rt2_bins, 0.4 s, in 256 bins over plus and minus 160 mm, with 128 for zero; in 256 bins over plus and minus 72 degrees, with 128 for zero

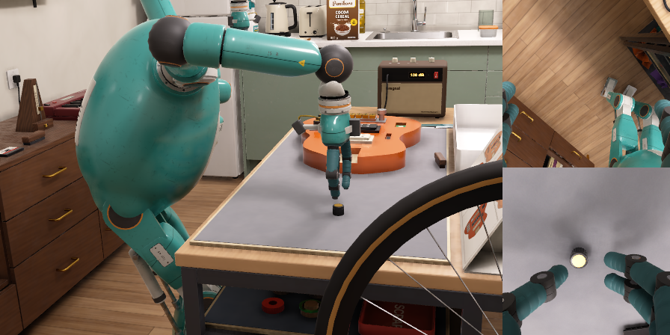R 305 -628 925, 4 2 -100, 45 89 4, 34, tips 0 -26 145, 12 25 147, -12 25 147. L 289 452 1055, 0 0 -100, 34 -94 0, 126, tips 0 75 145, 12 -74 147, -12 -74 147. Base. Camera -38 -1761 1324, 15 95 -29, 99 -17 -4

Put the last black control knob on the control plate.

0 126 122 123 128 128 128 186 128 128 128 128 128 128 128 128 128 128 128 128 128 128 128 0 128 128 128 128 128 128 128 128 128 128 128 128
